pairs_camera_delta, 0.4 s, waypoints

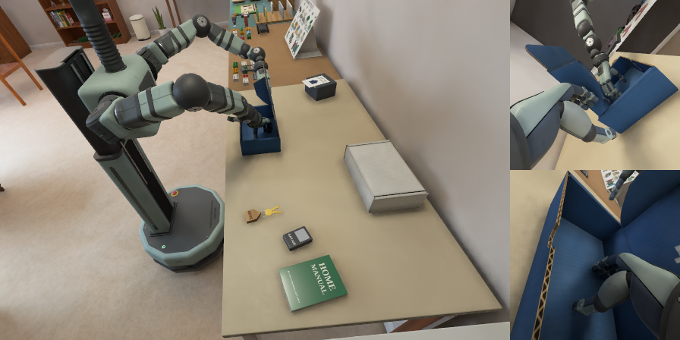R 28 -153 1065, 10 68 73, 55 -65 53, 61, tips 12 1 104, 18 75 106, 4 74 105, -11 75 102. L 40 -342 1121, 16 92 36, -10 -34 93, 56, tips 12 -4 104, 17 -73 105, 3 -73 105, -11 -75 102. Base. Camera 1462, -9 -69 -72

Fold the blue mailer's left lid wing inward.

R: position x=+0 y=+8 z=+5 rotation rx=-0.2 ry=+0.0 rz=+0.3 grip=-21 thumb thumb_x=+1 thumb_y=+12 thumb_z=+0 index index_x=+0 index_y=-6 index_z=+0 middle middle_x=+0 middle_y=-2 middle_z=+0 ring ring_x=+0 ring_y=+0 ring_z=+0 | L: position x=+5 y=+24 z=-27 rotation rx=+1.6 ry=+9.7 rz=-2.3 grip=+3 thumb thumb_x=+0 thumb_y=+0 thumb_z=+0 index index_x=+1 index_y=-3 index_z=+0 middle middle_x=+1 middle_y=-4 middle_z=+0 ring ring_x=+0 ring_y=+0 ring_z=+0 | base forward=+0 left=+0 turn_left=+0.0
